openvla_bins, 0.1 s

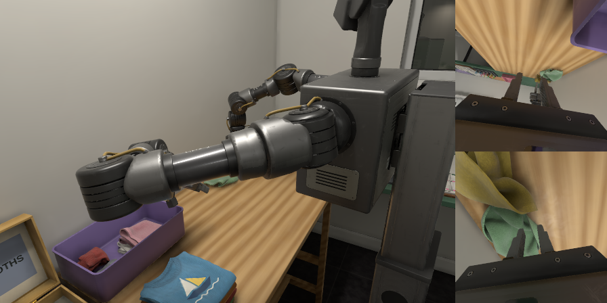R 52 42 1429, 5 93 36, 80 19 -58, 26. L -92 123 1003, 44 38 81, -83 -17 53, 36. Base. Camera 662, -4 -93 -37

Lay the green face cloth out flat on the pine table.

129 131 129 128 126 127 53 138 131 133 134 130 124 83 128 128 128
